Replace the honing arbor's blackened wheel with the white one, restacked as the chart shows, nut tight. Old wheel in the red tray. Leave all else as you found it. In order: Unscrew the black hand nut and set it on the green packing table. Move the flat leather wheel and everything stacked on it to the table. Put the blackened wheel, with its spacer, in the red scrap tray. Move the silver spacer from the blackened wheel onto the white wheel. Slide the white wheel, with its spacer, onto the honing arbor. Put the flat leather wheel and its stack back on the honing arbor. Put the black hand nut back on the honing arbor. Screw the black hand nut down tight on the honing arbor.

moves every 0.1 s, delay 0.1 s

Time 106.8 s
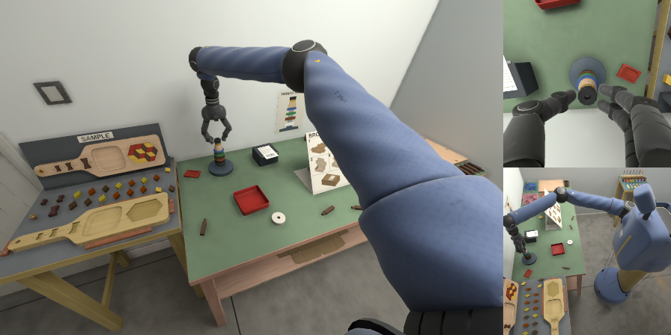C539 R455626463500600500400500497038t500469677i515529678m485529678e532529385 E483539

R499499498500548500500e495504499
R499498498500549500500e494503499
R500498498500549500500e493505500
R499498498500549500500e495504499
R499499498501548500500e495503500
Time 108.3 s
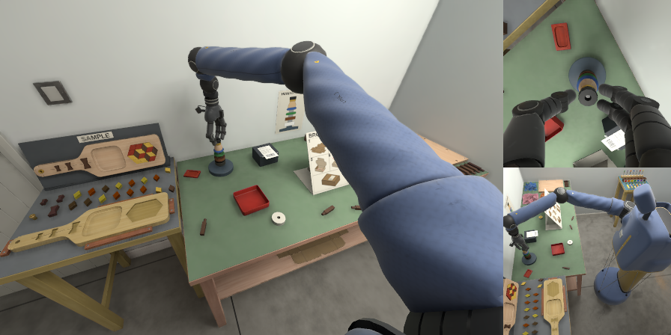C539 R455626462500600500533500594038t500469677i515529678m485529678e532529385 E483539

hold
hold
R500498499500499500500t500505500i500495500m500495500e492500499
Re493496498
R500497498500498500500t500505500i500495500m500495500
R499498498500498500500t500505500i500495500m500495500
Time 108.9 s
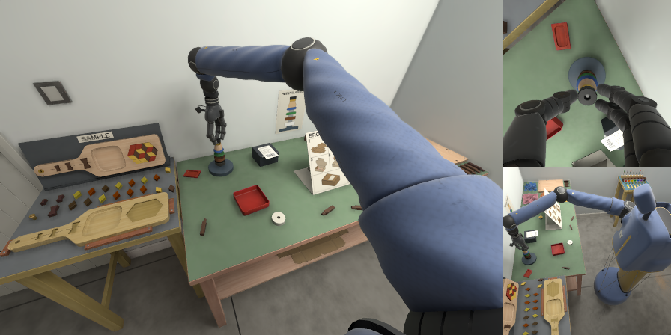C539 R455626462500600500531500595028t500474677i515524678m485524678e531527384 E483539

R499498498500498500500t500501500i500495500m500495500
R500499498500495500500i500495500m500495500
R500499498500478500500t500504498i500498499m500498499
R500500498500459500500t500509497i500496498m500496498
R500500498500449500500t500514495i500493497m500494497e491491497
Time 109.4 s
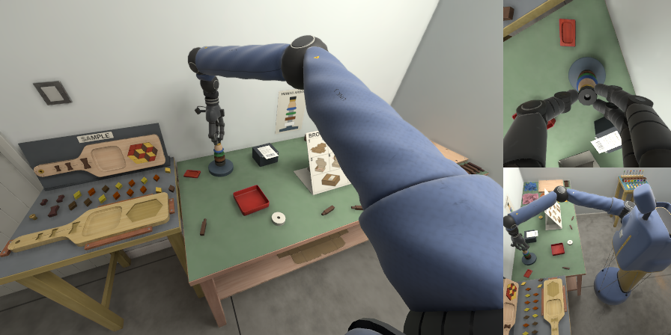C539 R455626462500600500500500600025t500475676i515522678m485522678e531525384 E483539

R500500498500447500500i500491497m500492497
R500500499500447499500
R500500499500447500500
R500500499500447500500e489489496
R500499499500447500500
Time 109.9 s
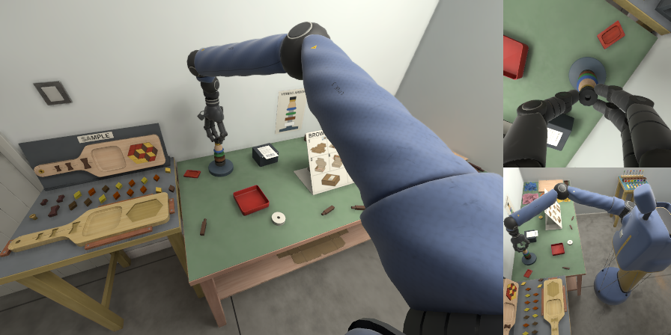C539 R455627463500600500418500557023t500476676i515521678m485521677e529518382 E483539

R499499499500447499500
R499499499500446500500
R499499499500446500500e487487493
R499499499500447500500
R499499499500447499500
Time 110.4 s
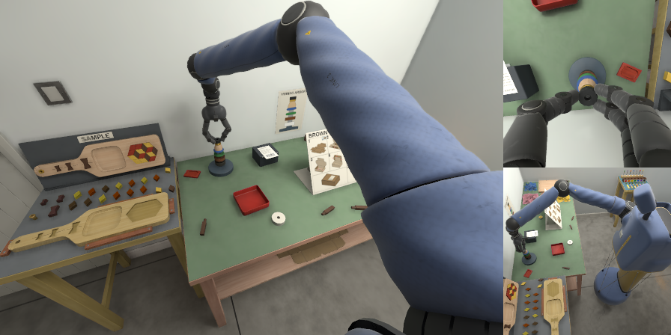C539 R455626463500600500406500465023t500476676i515521677m485521677e525509378 E483539

R499499499500447500500e486487492
R499499499501447500500
R499499499501448500500
R499499499500449500500e490497496
R499499498500451500500
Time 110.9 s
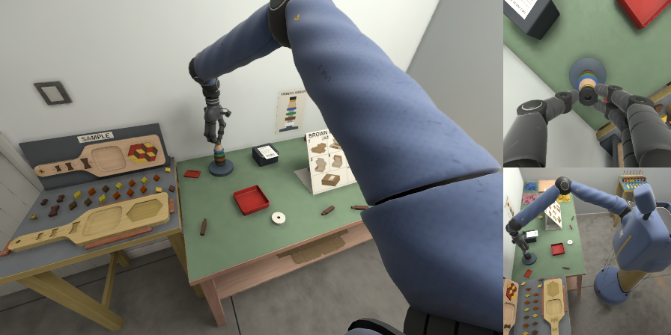C539 R455626463500600500474500403023t500476676i515521677m485521677e520501374 E483539

R499500498500452500500
R499499498500452500500
R499499498500451500500
R499499498501450500500
R499499498501450500500
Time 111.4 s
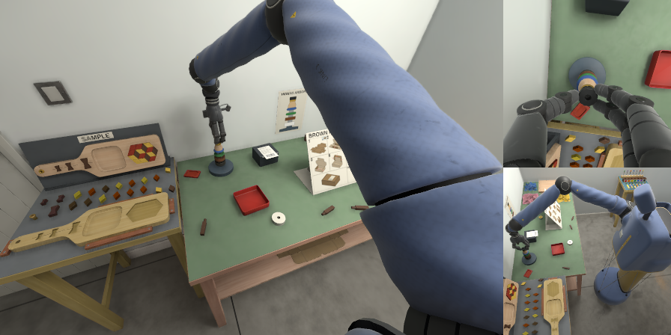C539 R455626463500600500559500419023t500476676i515521677m485521677e519500373 E483539

R499499498500450500500
R499499498500450500500
R499499498500450500500
R500499498500450500500
R500499498500449500500
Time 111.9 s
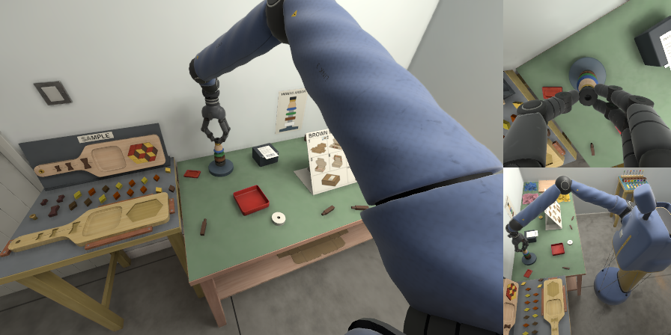C539 R455626463500600500600500497023t500476676i515521677m485521677e519500373 E483539

R500499498500449500500
R500499498500450500500
R500499498500455500500
R500499498500472500500
R500499498500489500500
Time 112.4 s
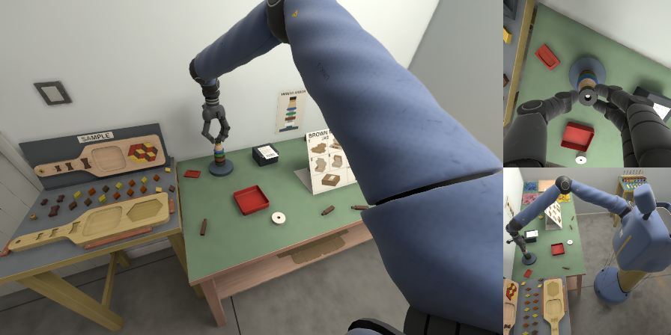C539 R455626462500600500572500569023t500476676i515521677m485521677e520499373 E483539

hold
hold
hold
R499497499e498510504
R499495499e499511505
Rt500510497i500493498m500494499e498509503
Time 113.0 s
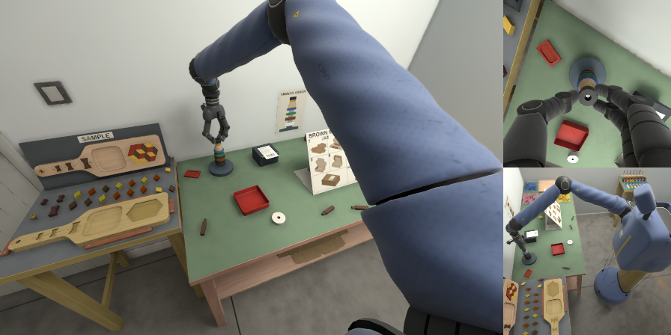C539 R455626463500600500571501570023t500476676i515521678m485521677e521501374 E483539

hold
Rt500511497i500492498m500493498
Rt500508498i500494498m500494498
hold
hold
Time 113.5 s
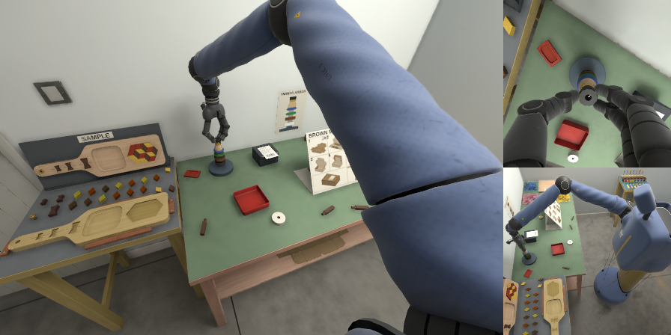C539 R455625463500600500571501570024t500476676i515522678m485522678e521500374 E483539

R500491498e498506503
R500484498e501506503
R501479497e503505503
R504481495500501499500e505505503
R511485491500505499500e514501503
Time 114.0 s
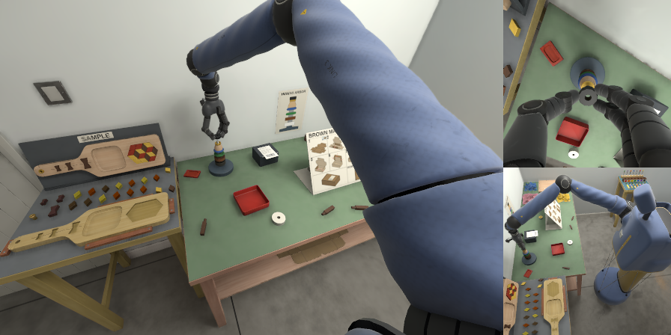C539 R456619462500600500572500570024t500476677i515522678m485522678e524500375 E483539

R517491486500510500500e525502506
R523495483500514500500e535506508
R527499480500517500500e538507508
R528504479499519500500t500509497i500493498
R527507479499519500500t500511497i500492498m500493498
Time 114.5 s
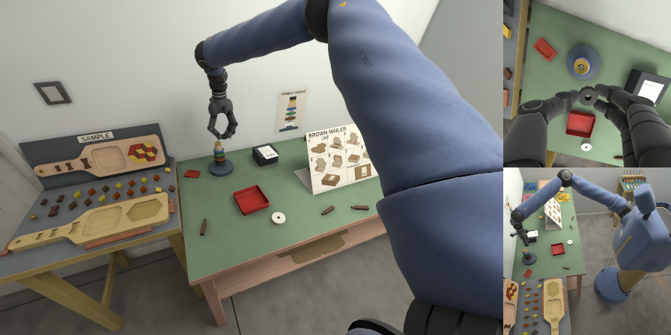C539 R467617453500600501587500549023t500476677i515522678m485522678e544499376 E483539

R524512481499518500500t500512496i500491497m500492497
R521518484500518499500
R517525487500519499500m500491497
R513529489499519500500
R510533491499519500500
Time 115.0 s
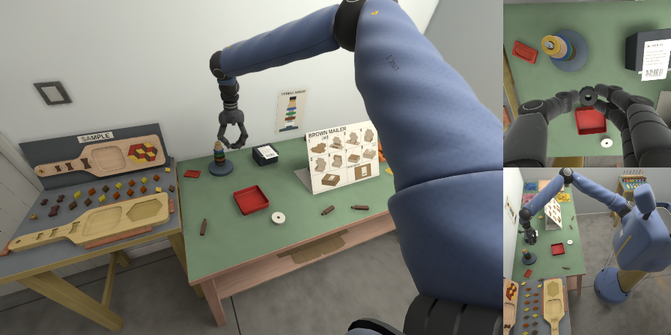C539 R479630446500600500599500513023t500476677i515522678m485522678e559506379 E483539

R508535493500518500500
R508537492500518500500
R508537493500519500500
R509537493501519500500
R508536493501518500500
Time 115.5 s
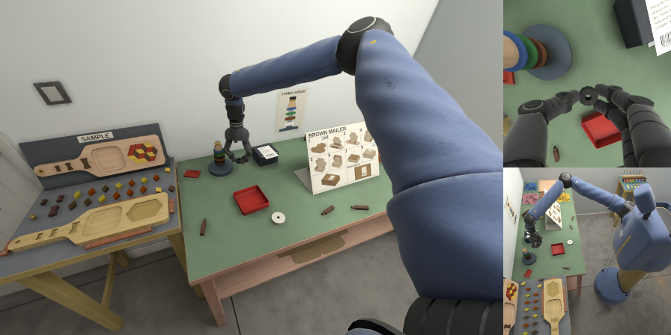C539 R483648443500600500598500483023t500476677i515522678m485522678e565520383 E483539

R508534493500518500500e506527506
R507532493500519500500e506526505
R505529494501516500500e505524504
R504526495500513500500e503524504
R502520497500508500500e501518503
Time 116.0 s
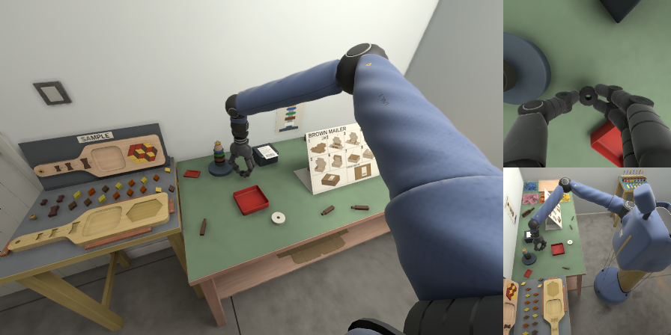C539 R486665440500600500589499454023t500476677i515522678m485522678e569532385 E483539

R501514498500505500500e500513502
R500510498e497511502
R499506499501501500500e499507501
R499502499
hold
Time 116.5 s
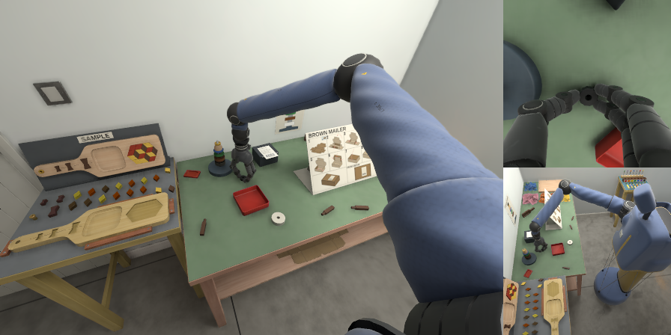C539 R486671440500600500586500450023t500477676i515522678m485522678e569536386 E483539

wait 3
R500499499t500505499i500495499m500495499
R500498499t500499500i500499500m500499500
Rt500499500i500502500m500501500
Rt500498500i500503500m500503500
Rt500497500i500504500m500504500
R499496499t500500499i500499500m500500499
R499487499t500492500i500508500m500508500
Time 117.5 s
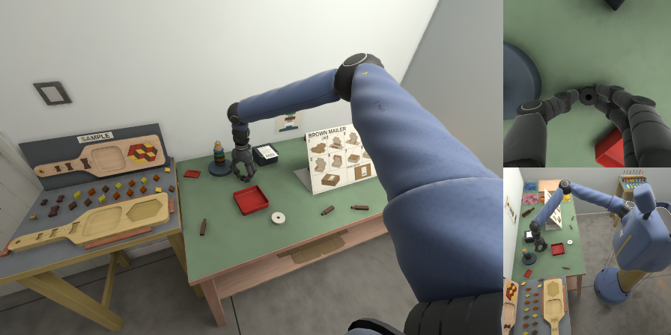C539 R486671440500600500587500450029t500473676i515525678m485525678e569536386 E483539

R499477499t500484500i500516500m500516500
R498469500500501500500t500480501i500520500m500520501
R496467501500503500500t500486500m500514500
R494469502500509500500
R493471503500515500500
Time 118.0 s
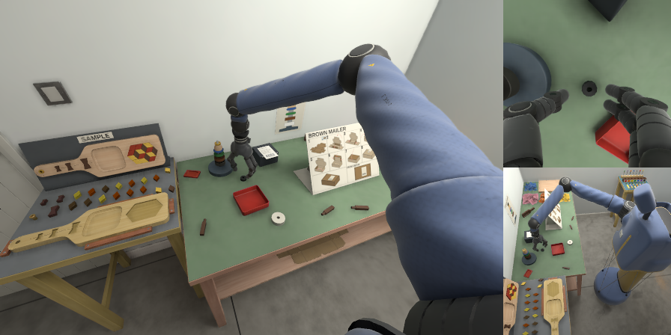C539 R485656441500600500583500445069t500453677i515545678m485545678e570529384 E483539

R492470504500518500500
R492467504500518500500
R490465505500518500500e489489499
R490465505500519500500e487488499
R489465505500519499500e485486498
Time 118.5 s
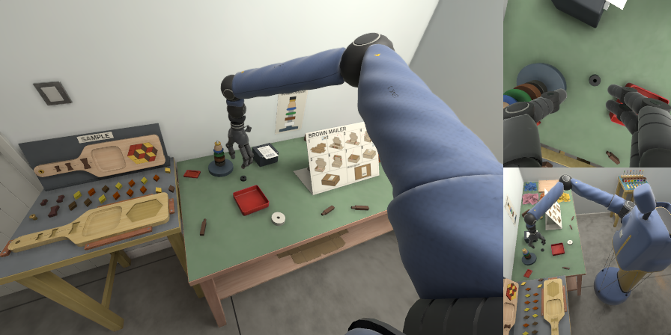C539 R481642444499600500563501423071t500452676i515546678m485546678e567522383 E483539

R489465505500518500500e482478496
R489467505500518500500e481479496
R487470507500519500500e478481496
R484476509500519500500e471486498
R481478512500518500500e470492499
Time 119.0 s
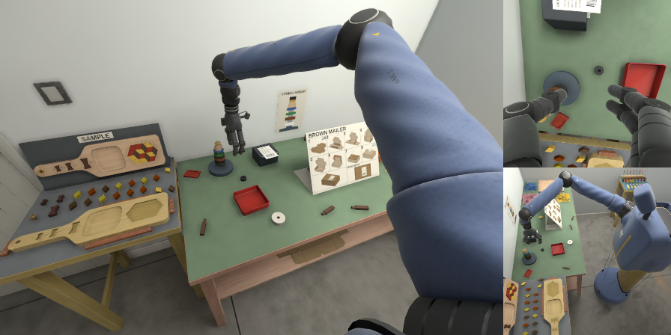C539 R476626448500600500533500406071t500452676i515546678m485546678e558511381 E483539

R478484513500518500500
R476488515500518500500e461502501
R474493516500518499500e457501498
R473495516501518500500e456506500
R475498514501518500500
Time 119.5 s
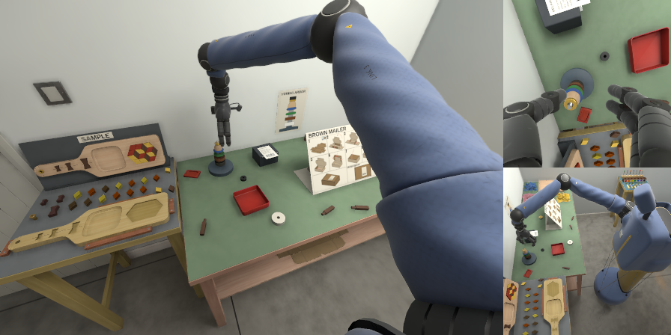C539 R464620456500600499501499400071t500452676i515546678m485546678e540510380 E483539

R480500513501518500500
R484504510501514500500
R488508507501510500500
R493506503501506500500
hold
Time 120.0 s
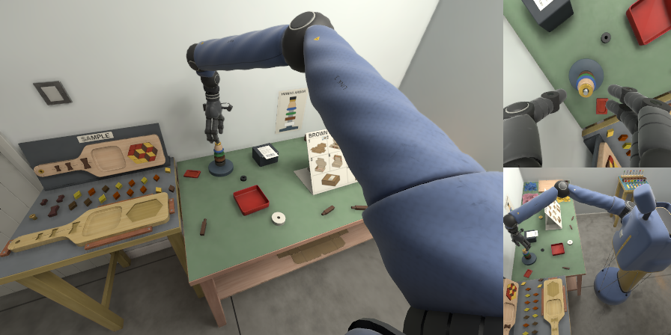C539 R455622462500600500475500403071t500452676i515546678m485546678e529517381 E483539

hold
hold
hold
hold
R499509499
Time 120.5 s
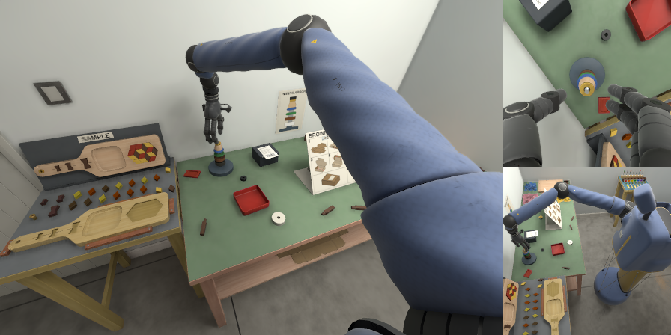C539 R455622463500600500475500403071t500452676i515546678m485546678e529516381 E483539

R500520499
R500531498
R500535498
R499537498
R499536499
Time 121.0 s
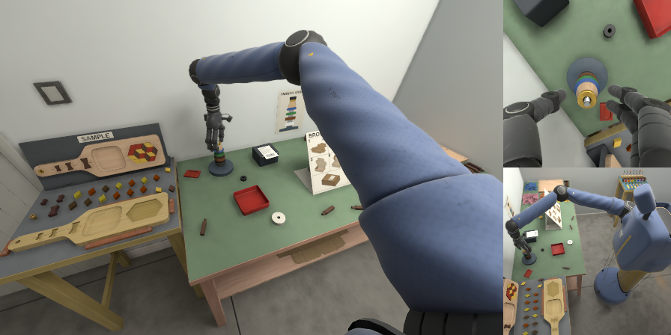C539 R455638463500600500475500403071t500452676i515546678m485546678e529526384 E483539

R500533499
R500529498
R500522498
R500514498e493511501
R499505498
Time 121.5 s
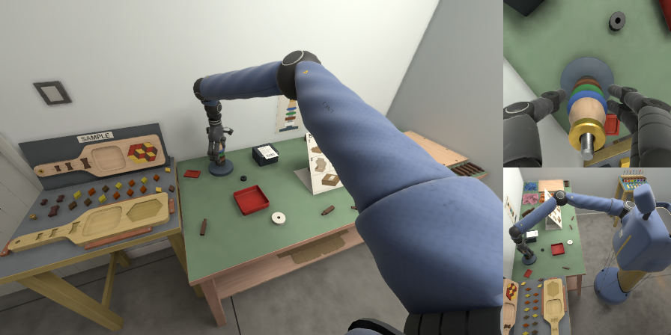C539 R455653463500600500474500403071t500452676i515546678m485546678e529534385 E483539

R499500498
hold
Rt500504500i500496500m500496500
Rt500505500i500495500m500495500
Rt500505500i500495500m500495500
Rt500505500i500495500m500495500
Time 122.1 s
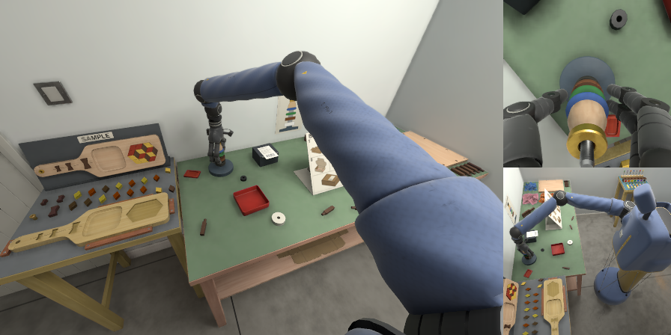C539 R455653463500600500475500403064t500456677i515542678m485542678e529534385 E483539

Rt500505500i500495500m500495500
Rt500505500i500495500m500495500
Rt500505500i500495500m500495500
Rt500501500i500495500m500495500
Rt500499500i500499500m500495500
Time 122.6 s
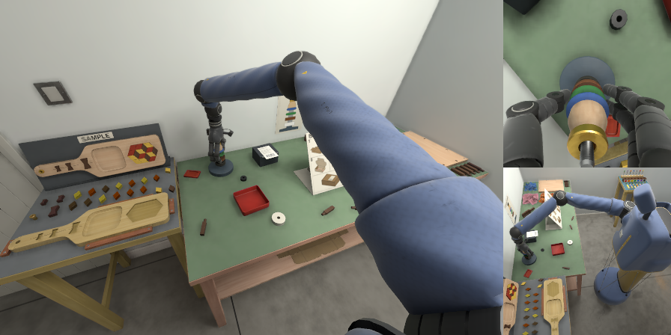C539 R455653463500600500475500403051t500461677i515535679m485535678e529534385 E483539

Rt500504499i500497499m500498499
Rt500511497i500493498m500495498
Rt500517496i500489497m500490497
Rt500517496i500488497m500489497
hold
Rm500488497
Rm500488498
hold
R500497498
R500489498
R500480498
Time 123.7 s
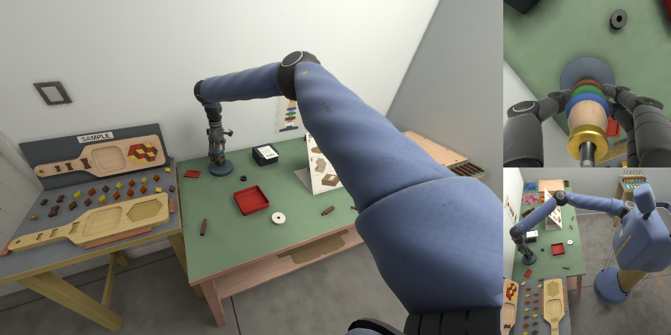C539 R455653462500600500475500403048t500464676i515534678m485534678e529534385 E483539

R499473498
R499472498
R500473498
R500473498
R499473498
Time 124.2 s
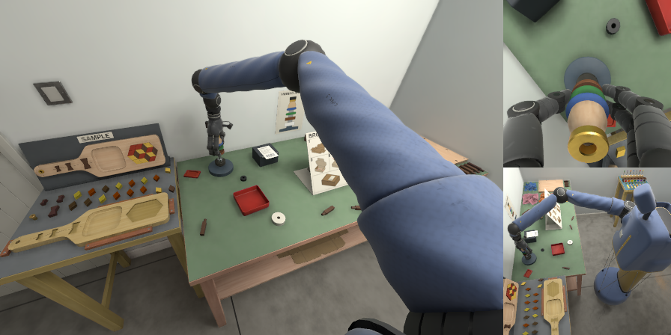C539 R455640463500600500475500403048t500464676i515534678m485534678e530526384 E483539

R499473498
R500473498
R499472498
R499473498
R499473498e489489495
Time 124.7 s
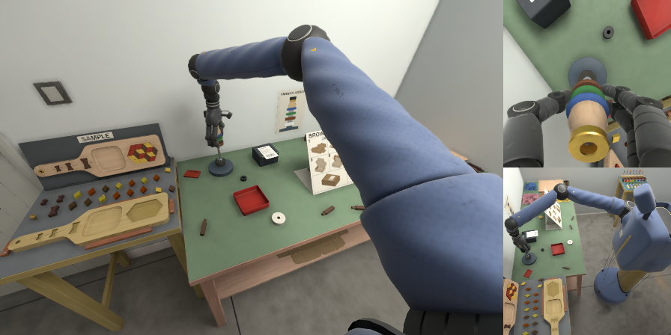C539 R455627462500600500475500403048t500464676i515534678m485534678e530519382 E483539

R499472497e488483493
R497474493e490480492
R493484479500503499500e499486495
R488496466500506500500e508495500
R485508460500508500500e511504503
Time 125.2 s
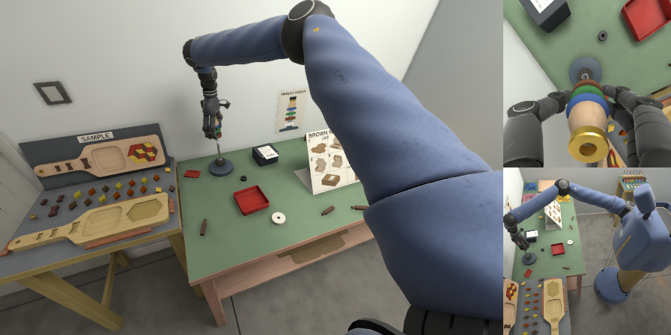C539 R452617455500600500471500404048t500464676i515534678m485534678e532509379 E483539

R485516461500508500500e509509504
R486525465499508500500e505516506
R487530469499508500500e502521507
R489534472499508500500e501523507
R491537475500507500500
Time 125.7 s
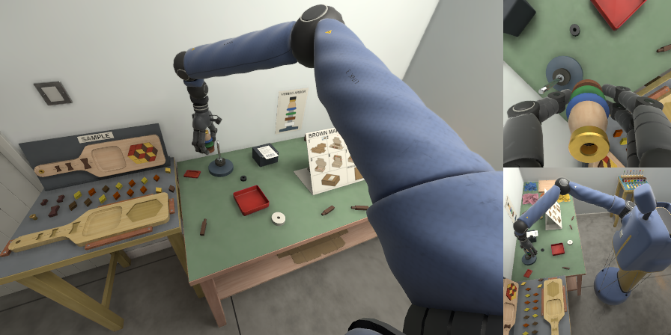C539 R445629440500600500458500409048t500464676i515534678m485534678e535516382 E483539

R492537477500507500500
R492537478500507500500
R492538478500507501500
R491538477500508501500
R491538478500508500500e494529505
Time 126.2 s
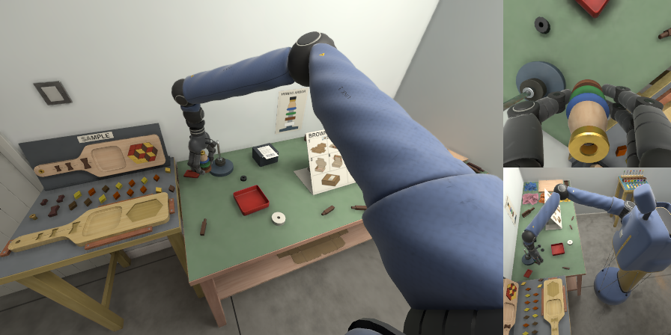C539 R441652427500600500445500416048t500464676i515534678m485534678e536529385 E483539

R491537479500508500500e492525503
R494535483500506500500
R496529487500505500500
R497519493
R498511496500501501500
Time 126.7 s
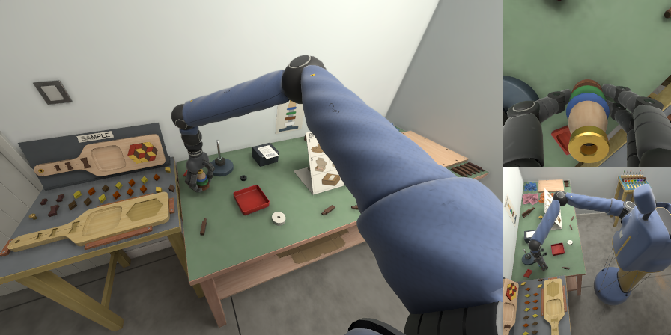C539 R438667420501600500437500423048t500464676i515534678m485534678e533539387 E483539

R499506498
R500504499
hold
hold
hold
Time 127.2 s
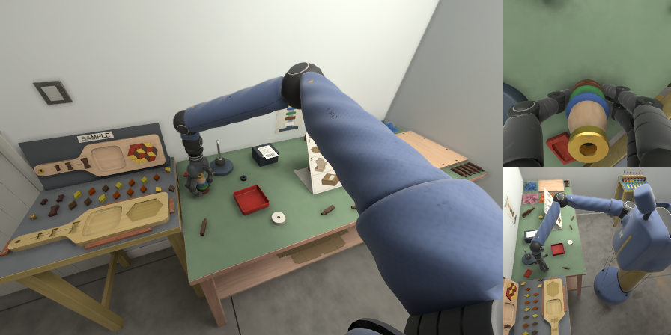C539 R438670420499600500437499423048t500464676i515534678m485534678e533541387 E483539

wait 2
R500500499t500508498i500494499m500494499
R500499499t500499500i500499500m500499500
Rt500499500i500502500m500501500
Rt500498500i500503500m500503500
Rt500497500i500504500m500504500
R499496498t500493500i500509500m500510500
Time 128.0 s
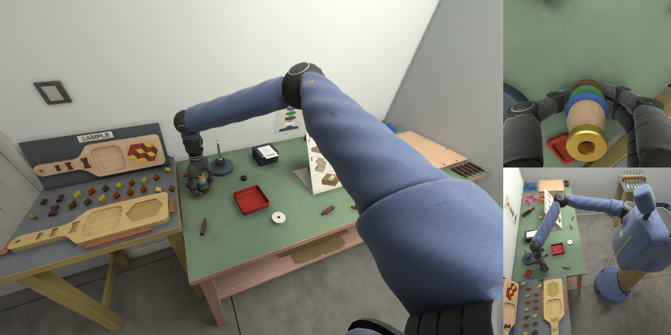C539 R438670420500600500437500423053t500460676i515536678m485536678e533541387 E483539

R499487498t500492500i500513500m500513500
R499475499i500509500m500510500
R500464499i500504500m500504500
R500457499e501476497
R499454499i500499500m500499500e500474496
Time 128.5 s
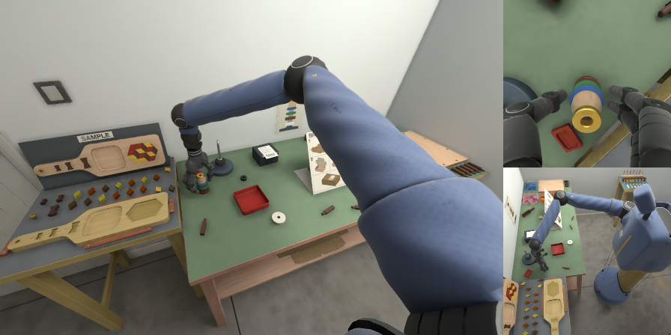C539 R438660420500600500437500423072t500453676i515547678m485547678e535533386 E483539

R499454500e501474495
R502456506500500500500
R506456515501500502500
R512460525502500505500
R515465534504500507500
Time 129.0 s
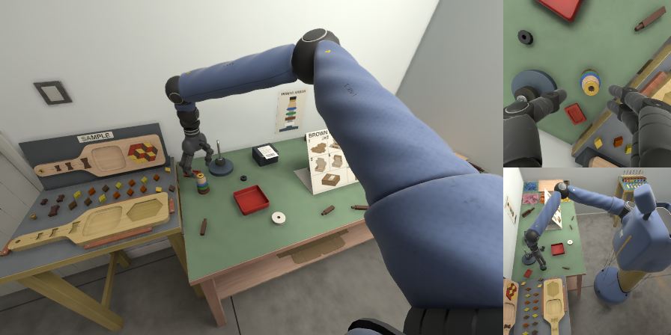C539 R440637425497600501437499423071t500452676i515546678m485547678e542520384 E483539

R517468539505500508500
R517470540505500508500e528492499
R518474542505500508500
R518479542505500508500
R519487543505500508500
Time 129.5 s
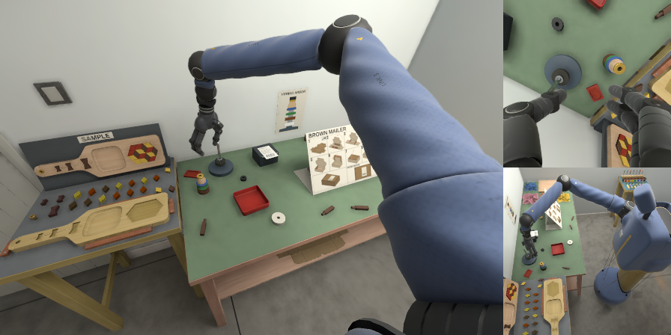C539 R450621448482598510437497422071t500452676i515546678m485547678e557517383 E483539

R517493541505500508500
R513502530504500506500
R508507517503500504500
R502505506
hold
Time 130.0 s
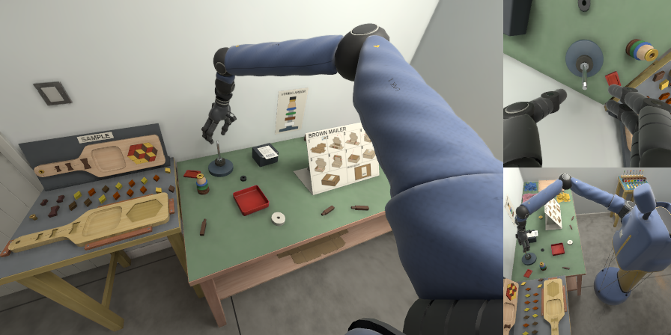C539 R456622462473595515438495422071t500452676i515546678m485546678e565522383 E483539

hold
R499499498
hold
hold
hold
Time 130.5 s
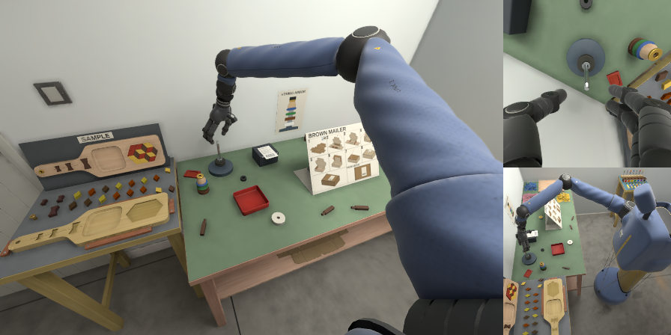C539 R456622462473595516438495422071t500452676i515546678m485546678e565522383 E483539

R500508498
R500519499e497512503
R500530499e497517504
R500535499e496521505
R499537498e498525505
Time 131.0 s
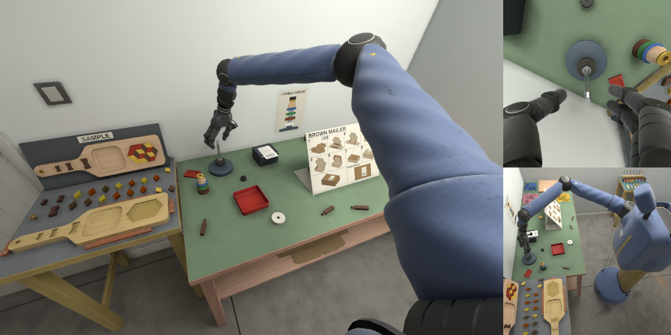C539 R456634463473595516438495422071t500452676i515546678m485546678e565527385 E483539

R500537498e497525505
R500537499e498525504
R500536499e496525504
R499533499e494525504
R499529498e495520503
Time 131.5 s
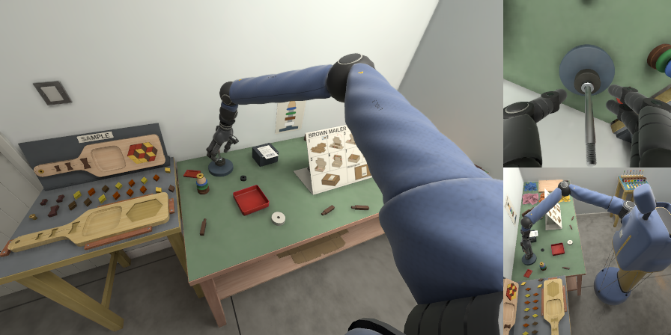C539 R456653463473595516438495422071t500452676i515546678m485546678e564538387 E483539

R499521498
R499513498
R499504499
R500500499
hold
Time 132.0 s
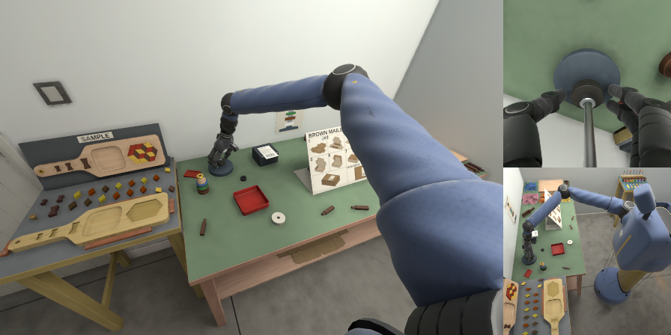C539 R456660462473595516437495422071t500452676i515546678m485546678e563542387 E483539

Rt500505500i500495500m500495500
hold
Rt500505500i500495500m500495500
Rt500505500i500495500m500495500
Rt500505500i500495500m500495500
Rt500505500i500495500m500495500
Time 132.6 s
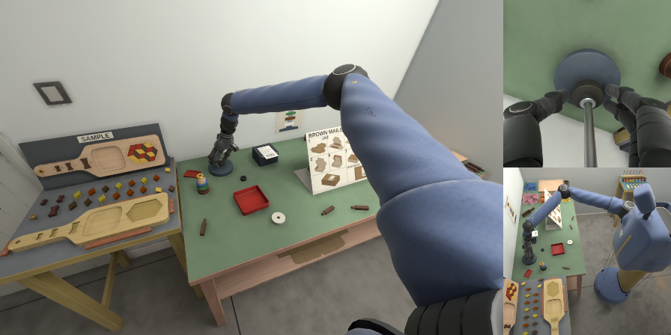C539 R456660462473595516437495422057t500460676i515539678m485539678e563542387 E483539

Rt500505500i500495500m500495500
Rt500505500i500495500m500495500
Rt500499500i500495500m500501500
Rt500503500i500499500m500498500
Rt500508498i500496499m500494499
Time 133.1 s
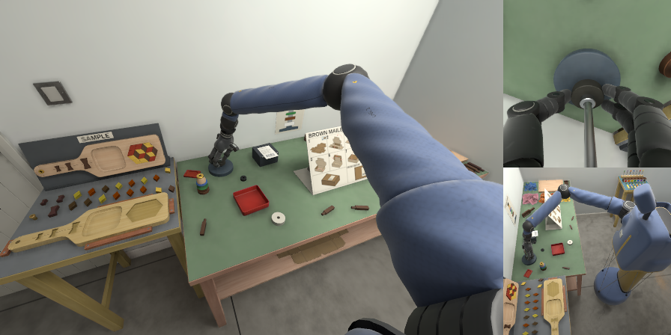C539 R456660462473595516438495422052t500462677i515535678m485537678e563542387 E483539

Rt500513497i500493498m500490498
Ri500492498
Rt500513497i500491498m500489498
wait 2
R499488499t500512497
R499476499
R499468499
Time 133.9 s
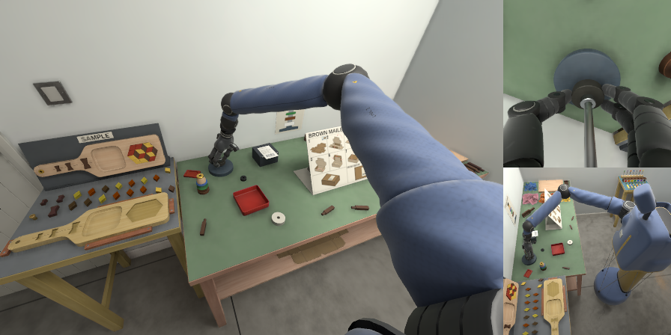C539 R456658462473595516438495422049t500464676i515534678m485536678e564540387 E483539

R499468498
R500468498
R500468499e498485498
R499467499e498482497
R499468499
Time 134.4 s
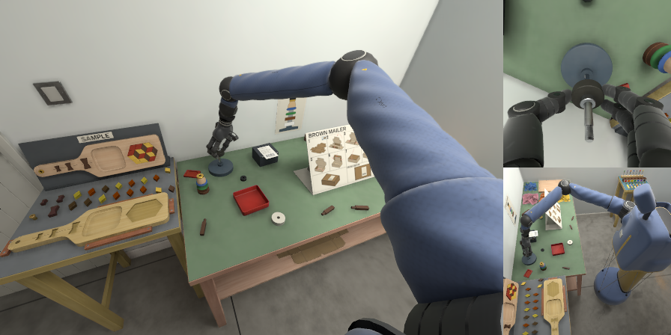C539 R456642462473595516438495422049t500464676i515534678m485536678e565531385 E483539

R500468499
R499468499
R499467499
R499468498
R500467498
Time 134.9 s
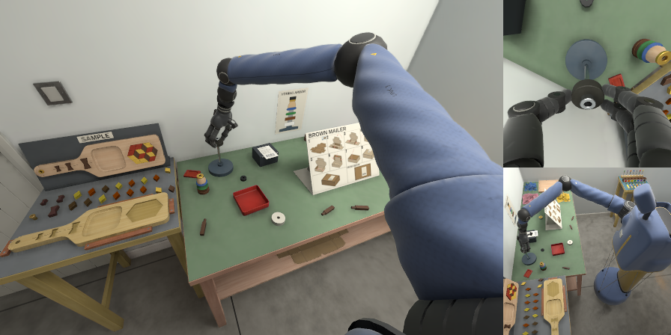C539 R456625463473595516438495422049t500464676i515534678m485536678e566523383 E483539

R502470495e500486496
R510480483500498500500e515489495
R520493468500497500500e532495494
R527506458500496500500e542503494
R529514456500495500500e542508494
